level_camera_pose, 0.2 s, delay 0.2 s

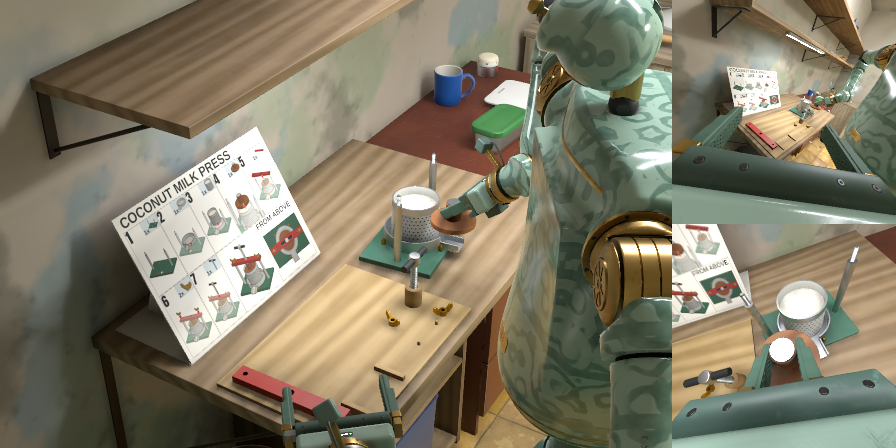R 213 1022 1637, -61 65 46, 61 1 79, 31. L -15 832 905, -11 7 99, 99 -5 12, 110. Base. Camera 1175, -1 54 84, 100 2 0
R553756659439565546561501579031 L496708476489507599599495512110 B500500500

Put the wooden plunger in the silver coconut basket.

R545749673453565560580501560021
